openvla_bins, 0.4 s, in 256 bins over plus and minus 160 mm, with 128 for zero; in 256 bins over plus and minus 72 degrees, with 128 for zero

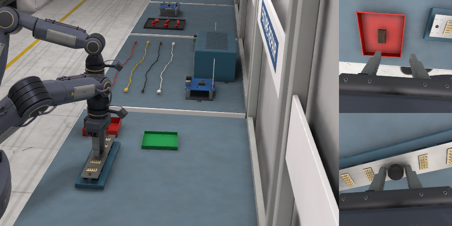R -233 121 1871, -3 93 38, -25 36 -90, 41. L -271 -36 2080, -3 93 38, -8 37 -92, 60. Camera 886, 3 -93 -38

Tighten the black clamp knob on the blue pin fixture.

128 128 128 129 92 113 1 128 128 128 128 128 128 139
